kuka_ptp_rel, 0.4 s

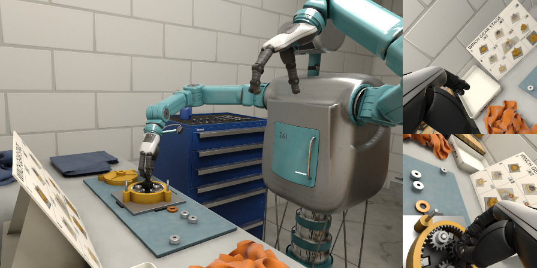R joints 96 53 -100 93 93 -40 -12, 571 -223 902, 4 0 -100, 66 75 3, 5, tips 15 37 124, 21 58 125, 5 56 125. L joints 113 48 -55 116 83 -112 62, 446 220 1212, 0 0 -100, -100 0 0, 96, tips 15 12 123, 21 -106 124, 4 -106 125. Torso joints 271. Base. Camera 903 709 1226, -49 -85 -18, -87 49 4

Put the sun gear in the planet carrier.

R: PTP_REL {A1 -1.10, A2 -0.30, A3 -0.11, A4 -0.54, A5 -0.43, A6 0.94, A7 -0.28}
R: GRIP(0.0)
